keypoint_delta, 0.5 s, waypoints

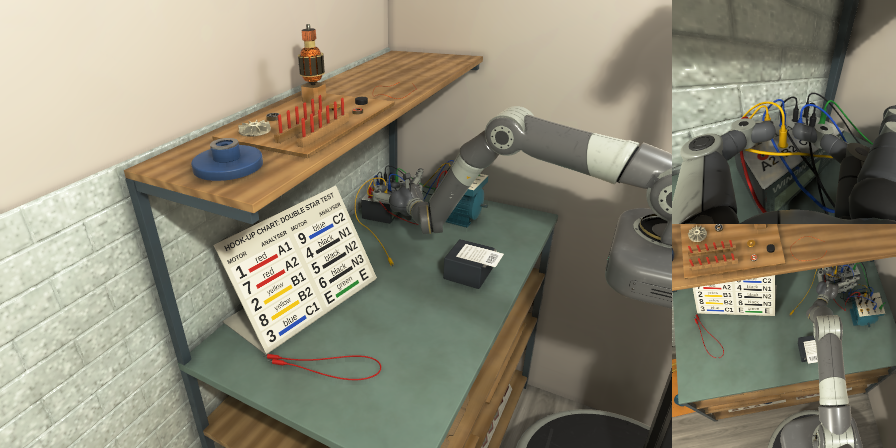R 133 785 1633, -40 0 92, 92 1 40, 20, tips 0 -23 157, 30 125 157, 0 21 160, -30 124 157. Base. Camera 910, -3 49 87, 100 6 0

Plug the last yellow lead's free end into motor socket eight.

R522478442494501498503501502t500500500i500499500m500500500 B500500500
